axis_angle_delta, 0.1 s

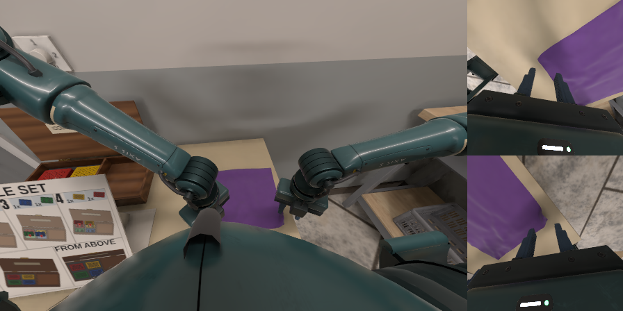R 264 -197 80, -1 1 -100, -49 -87 -1, 38. L 272 30 86, 0 0 -100, 65 -76 0, 38. Base. Head -8 48. Camera 107 -11 527, 66 -9 -74, -14 -99 0

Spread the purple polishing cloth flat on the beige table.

right position: 0.0 1.7 0.1; rotation: 0.00 0.00 1.00 3.5
left position: 0.0 -0.3 -0.2; rotation: 0.00 0.00 -1.00 10.0
base: 0.0 0.0 0.0
head: 0.1 0.0
